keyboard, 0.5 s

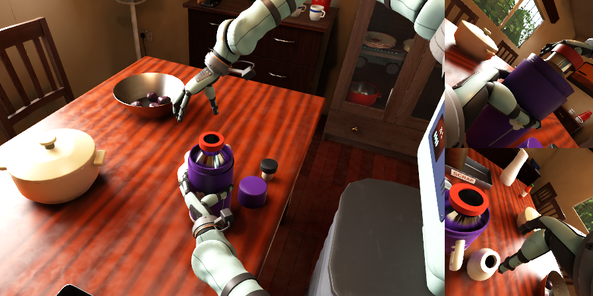R -42 437 675, 0 100 0, -94 0 -34, 79, tips 13 -6 105, 17 86 105, 3 85 106. L -7 546 556, 42 -3 91, 91 0 -42, 81, tips 13 12 102, 18 -98 99, 4 -98 102. Base. Camera 674, 2 63 78, 100 -4 0

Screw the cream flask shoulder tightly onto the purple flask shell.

R> a8 f114 w22 q12
